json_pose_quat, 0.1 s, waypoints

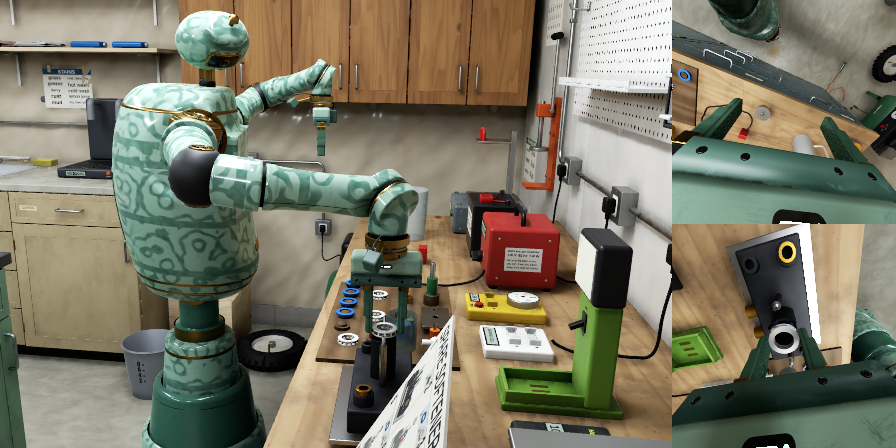R 399 -542 137, 0 0 -100, -99 14 0, 40. L 309 341 310, 0 0 -100, 0 100 0, 110. Base. Camera 276 -1489 542, 4 97 -24, 100 -4 1
{"right": {"position": [0.399, -0.542, 0.137], "rotation": [0.001, -0.656, 0.755, -0.001], "gripper": 0.040}, "left": {"position": [0.309, 0.341, 0.310], "rotation": [0.000, 0.000, -1.000, 0.000], "gripper": 0.110}, "base": [0.000, 0.000, 0.000]}

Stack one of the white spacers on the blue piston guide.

{"right": {"position": [0.398, -0.543, 0.129], "rotation": [0.001, -0.656, 0.755, -0.002], "gripper": 0.031}, "left": {"position": [0.309, 0.341, 0.309]}, "base": [0.000, 0.000, -0.001]}
